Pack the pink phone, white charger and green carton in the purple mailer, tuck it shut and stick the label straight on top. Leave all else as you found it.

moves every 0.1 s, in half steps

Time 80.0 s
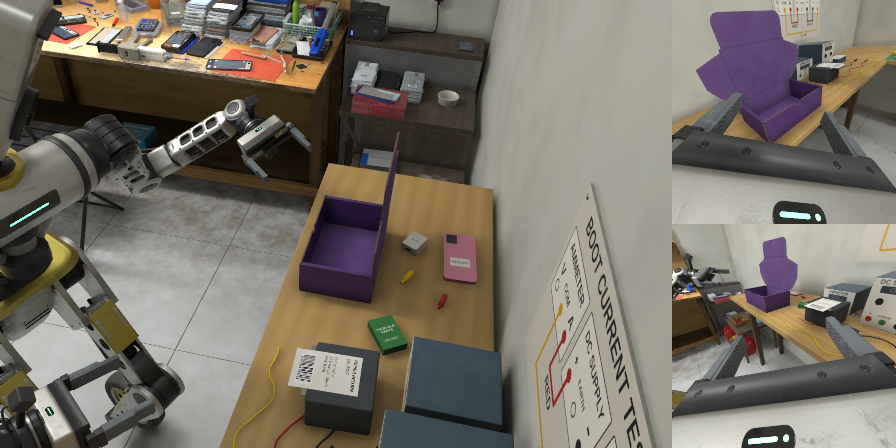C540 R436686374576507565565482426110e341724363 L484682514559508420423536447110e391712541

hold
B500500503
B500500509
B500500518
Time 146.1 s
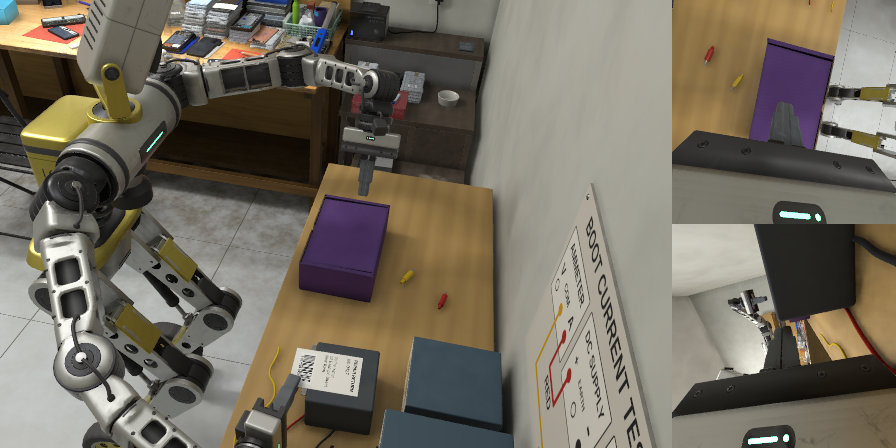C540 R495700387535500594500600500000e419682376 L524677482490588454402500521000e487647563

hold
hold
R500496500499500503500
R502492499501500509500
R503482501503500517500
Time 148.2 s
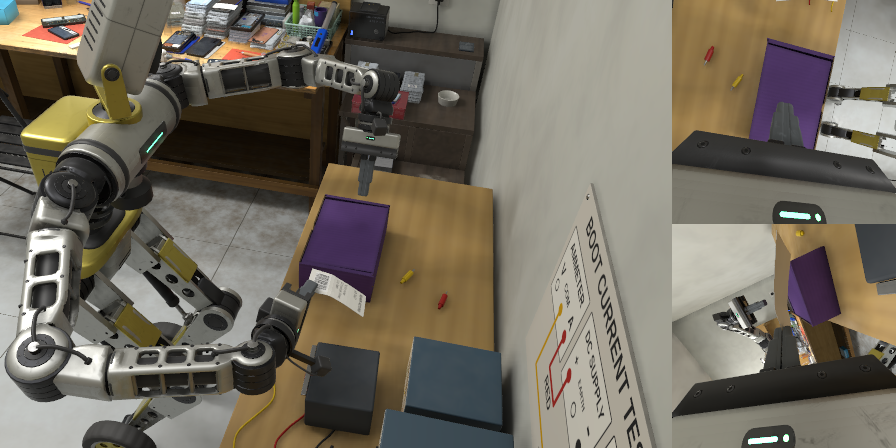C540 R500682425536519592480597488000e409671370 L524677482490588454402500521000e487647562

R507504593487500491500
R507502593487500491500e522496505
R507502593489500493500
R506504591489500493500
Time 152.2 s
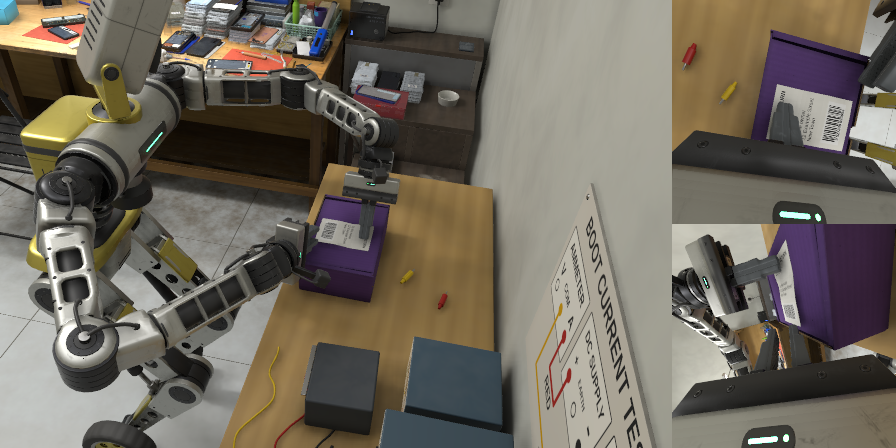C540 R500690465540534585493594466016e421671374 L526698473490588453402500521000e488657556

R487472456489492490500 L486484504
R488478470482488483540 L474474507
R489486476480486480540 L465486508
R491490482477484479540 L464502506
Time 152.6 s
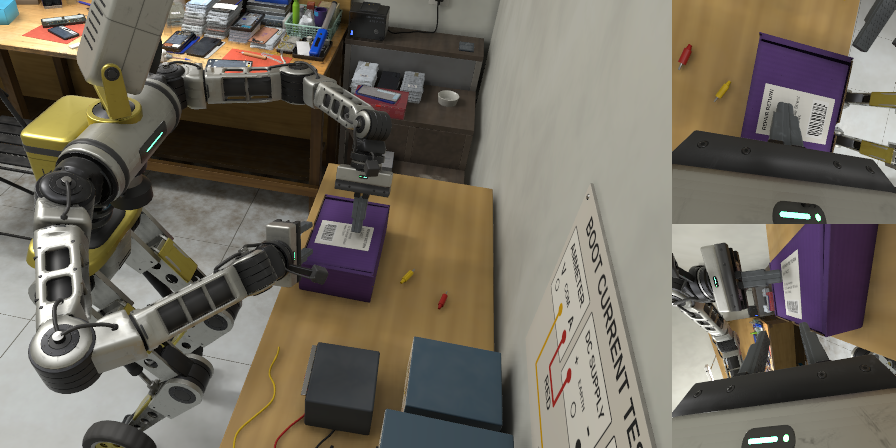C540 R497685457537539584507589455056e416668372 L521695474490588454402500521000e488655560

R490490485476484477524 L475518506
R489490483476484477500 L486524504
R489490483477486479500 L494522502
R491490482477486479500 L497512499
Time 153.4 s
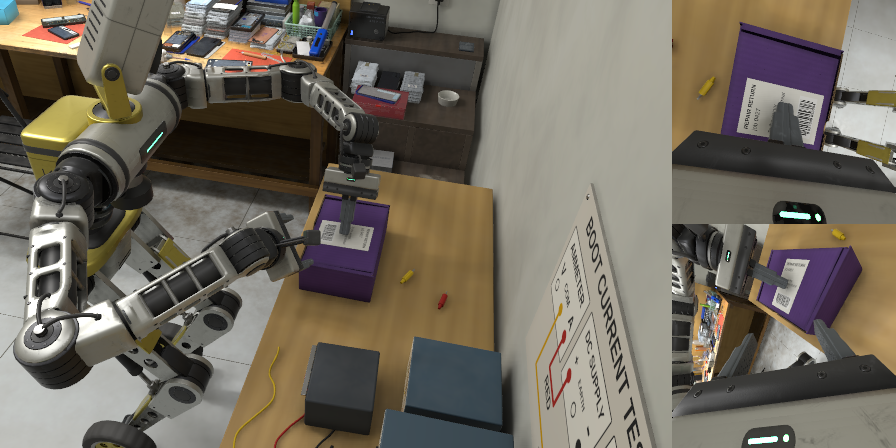C540 R493681450535555576545561435080e414663370 L516697475490588454402500521000e487655564

R491490482476484477500e493482497 L467488507
R491488482476484477500 L465506508
R491488482477486479500 L475518506
R491490482477486479500 L488524503
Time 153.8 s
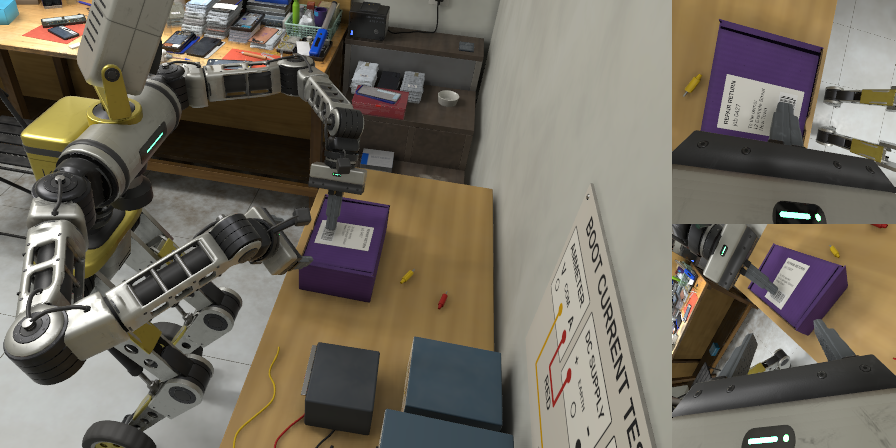C540 R491678445536564568563537432080e412660370 L508697477490588454402500521000e486655568

R493490481477484479500 L496522500
R494488483477484479500 L498514501
R494488483476484477500 L498498501
R492490484477486479500 L499486503
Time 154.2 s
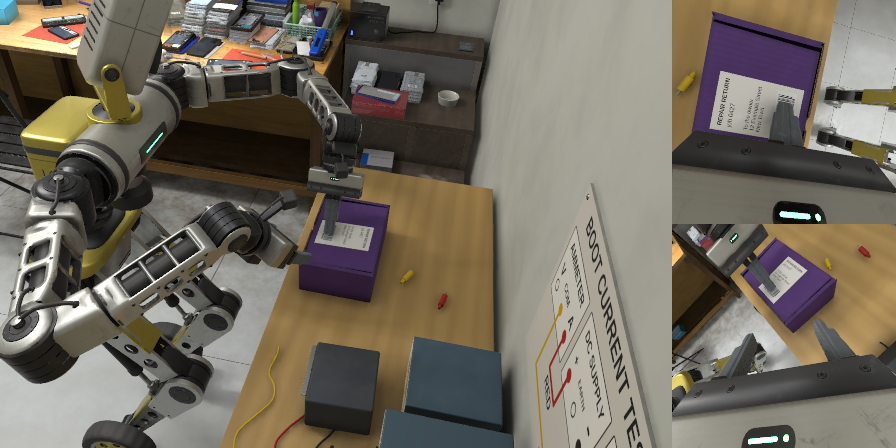C540 R489675441540569560575513436080e410658369 L507699477490588454402500521000e486656569

R494492487483490485500 L503462512
R496494490489492490500 L504446528500498500500
R498496497494496494500 L505448556500492500500
L505456579500486500500
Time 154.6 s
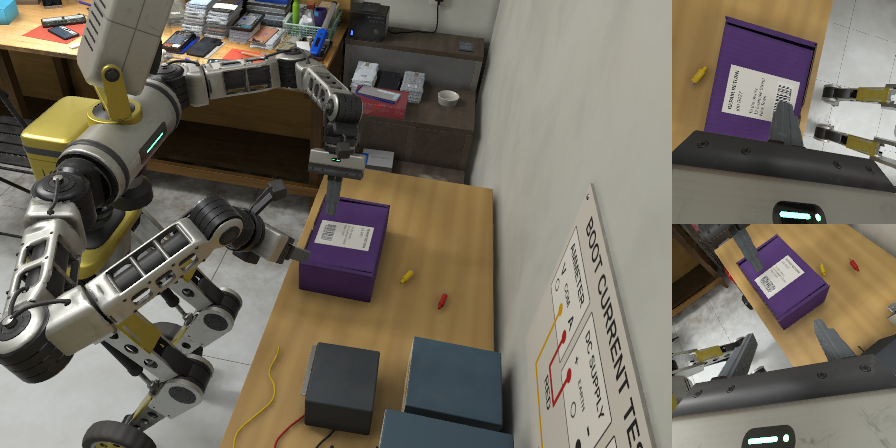C540 R488674439543571556580500440080e408657369 L508689484491588453402500519000e484652575

L502462593498480501500
L498468598498474501540
L496472602498472501540
L494474603498472501540e441494582
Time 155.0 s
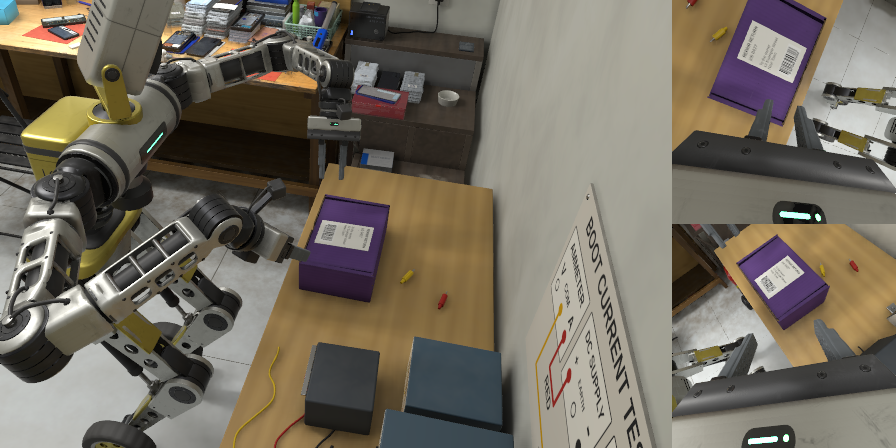C540 R488674439543571556580500440080e408657369 L508682505500587451400500500040e474651594

L496472602498472501540e435490577
L496472595498474501500
L498480575500480500500
L497488552500486500500
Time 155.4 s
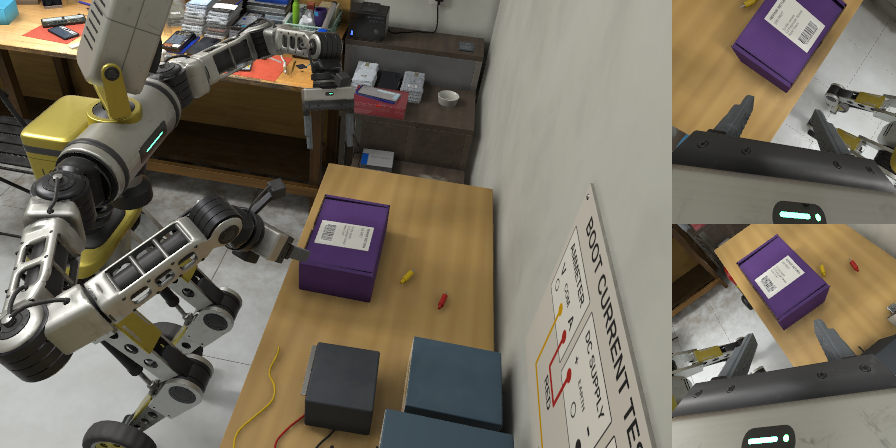C540 R488674439543571556580500440080e408657369 L507676525510587451402500481080e461650608

L499494524
L500498507
hold
hold
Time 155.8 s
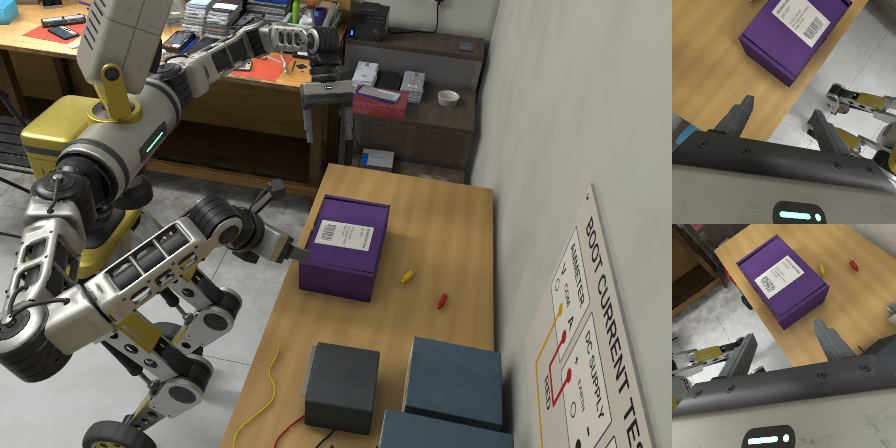C540 R488674439543571556580500439080e408657369 L507675529511587451402500478080e459650610

hold
hold
hold
hold
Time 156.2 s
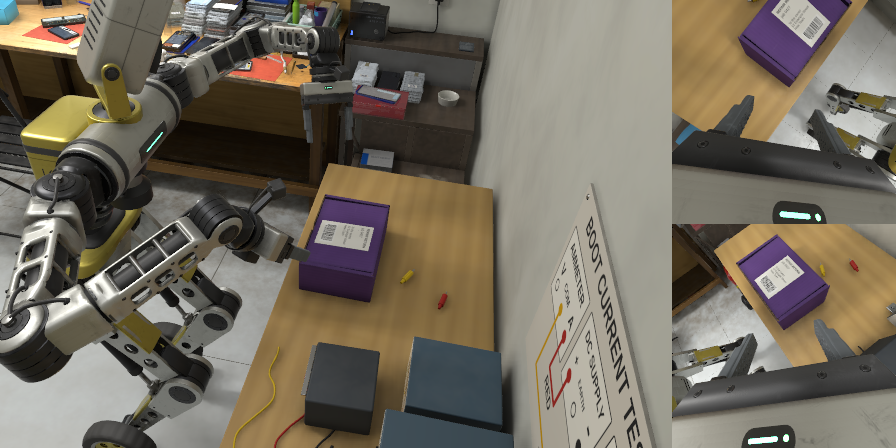C540 R488674439543571556580500439080e408657369 L507675529511587451402500478080e459650610

hold
hold
hold
hold
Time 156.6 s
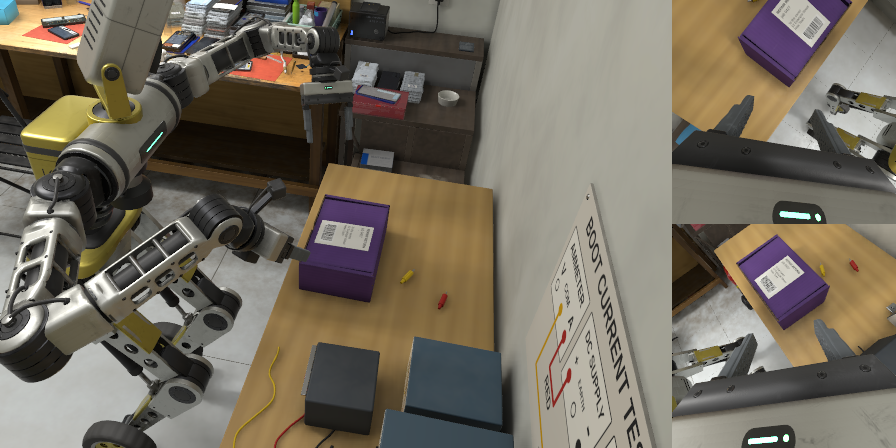C540 R488674439543571556580500440080e408657369 L507675529511587451402500478080e459650610

done
